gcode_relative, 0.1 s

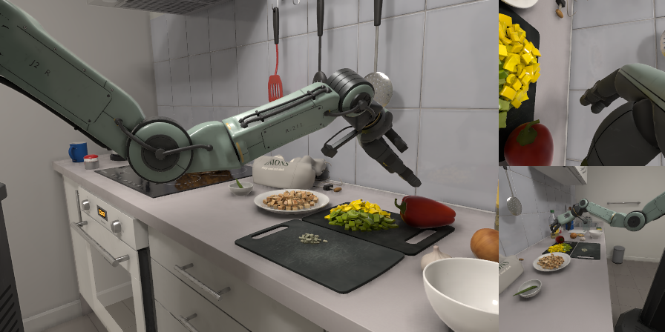R 174 -808 1043, -17 -66 -73, 96 -29 4, 115, tips 20 -11 148, 31 124 150, 8 124 149, -13 48 80. Camera -528 -320 1228, 96 -20 -20, -21 -98 -4

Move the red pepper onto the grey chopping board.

G91 G1 X-1.1 Y-4.5 Z-8.7 A0.0 B0.0 C0.0 S95.8
M100 (thumb) 0.1 3.8 0.4
M100 (index) 0.2 -3.4 0.5
M100 (middle) 0.0 -3.9 0.0
